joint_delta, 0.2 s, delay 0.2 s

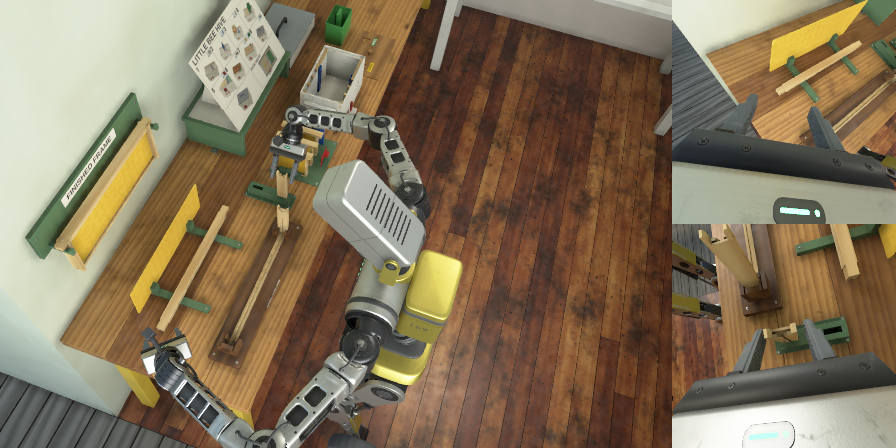R joints 68 60 -79 61 -57 81 -97, 484 -360 132, -1 61 -79, 100 1 0, 54. L joints 91 73 -98 95 -65 40 -35, 539 303 239, 53 -52 -67, -70 -71 0, 70. Torso joints 442. Base. Camera 1 744 1781, 13 -51 -85, -94 -34 6

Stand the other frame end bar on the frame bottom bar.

R490496495507502481501500 B500500500
